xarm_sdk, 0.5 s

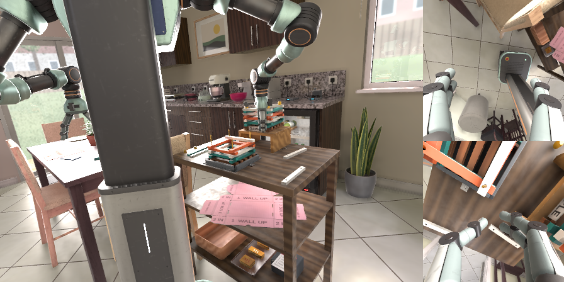R 304 -477 148, -1 0 -100, 96 -28 0, 20, tips 0 -19 145, 12 18 146, -12 18 147. L 259 298 220, 0 0 -100, 0 -100 0, 126, tips 0 75 145, 12 -74 147, -12 -74 147. Base. Camera -712 -157 385, 96 -7 -26, -10 -99 -9
right.set_servo_cartesian([304.4, -477.0, 148.5, -179.7, 0.1, 73.5])
right.set_gripper_position(133)
right.move_thumb(0.0, -18.9, 145.0)
right.move_index(11.5, 18.1, 146.0)
right.move_middle(-11.5, 17.9, 146.5)
left.set_servo_cartesian([258.8, 298.4, 220.4, -180.0, 0.1, 0.1])
left.set_gripper_position(850)
left.move_thumb(0.0, 75.1, 145.4)
left.move_index(11.5, -74.1, 146.5)
left.move_middle(-11.5, -74.1, 146.5)
base.move(0.0, 0.0, 0.0)

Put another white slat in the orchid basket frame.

right.set_servo_cartesian([301.1, -582.9, 112.2, -179.9, 0.2, 102.0])
right.set_gripper_position(143)
right.move_thumb(0.0, -19.8, 145.3)
right.move_index(11.5, 18.4, 146.2)
right.move_middle(-11.5, 18.8, 146.8)
left.set_servo_cartesian([259.0, 299.0, 220.2, -179.9, 0.1, 0.1])
base.move(0.1, 0.0, 0.0)
